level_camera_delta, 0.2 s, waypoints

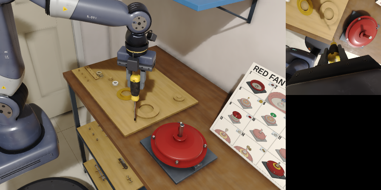R -7 484 673, 0 100 0, 96 0 -28, 31. Base. Camera 715, 2 62 79, 100 -3 0

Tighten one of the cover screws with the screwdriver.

R509497490500454500490 B500500500
